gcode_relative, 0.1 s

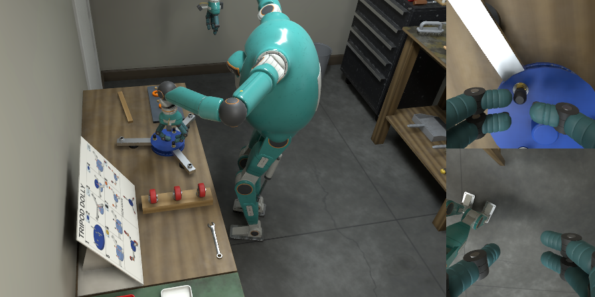R 307 -310 210, 0 0 -100, 47 -88 0, 40, tips 0 -29 145, 12 28 146, -12 28 146. L 359 399 61, -6 0 -100, 99 10 -6, 15, tips 0 17 130, 12 -15 131, -12 -15 130. Base. Camera 46 1694 1187, 6 -75 -66, -99 -13 5

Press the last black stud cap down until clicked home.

T1 G91 G1 X0.0 Y0.0 Z0.0 A0.0 B0.0 C0.0 S39.3
T2 G91 G1 X-0.1 Y0.0 Z0.4 A0.0 B0.0 C0.0 S14.6
